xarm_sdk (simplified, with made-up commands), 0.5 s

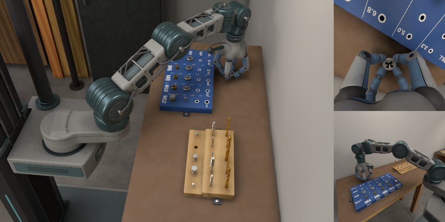R 603 391 18, 0 0 -100, 25 97 0, 32, tips 0 -25 157, 26 0 158, 0 26 158, -26 0 158. Base. Camera 510 -789 980, -9 70 -71, 99 12 -2
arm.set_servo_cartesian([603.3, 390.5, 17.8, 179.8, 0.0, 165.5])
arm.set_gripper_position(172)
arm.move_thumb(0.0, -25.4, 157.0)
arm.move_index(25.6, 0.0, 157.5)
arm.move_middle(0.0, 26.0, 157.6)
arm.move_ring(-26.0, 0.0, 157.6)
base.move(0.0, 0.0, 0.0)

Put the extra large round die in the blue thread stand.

arm.set_servo_cartesian([566.9, 348.1, 64.5, 179.9, 0.0, 160.8])
arm.set_gripper_position(92)
arm.move_thumb(0.0, -19.1, 154.8)
arm.move_index(14.1, 0.0, 152.7)
arm.move_middle(0.0, 14.9, 153.1)
arm.move_ring(-15.6, 0.0, 153.4)
